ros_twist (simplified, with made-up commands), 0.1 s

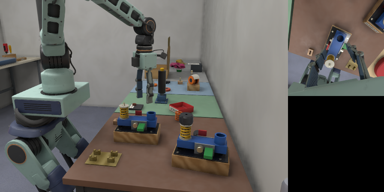R 395 29 192, -1 0 -100, 62 -78 -1, 71. Base. Camera 545 -907 483, -15 94 -29, 99 16 -1

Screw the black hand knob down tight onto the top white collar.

twist: {linear: {x: 0.246, y: 0.021, z: -0.013}, angular: {x: -0.07, y: -0.01, z: 0.69}}
gripper: {position: 0.071}
cmd_vel: {linear: {x: 0.000, y: 0.000}, angular: {z: 0.00}}
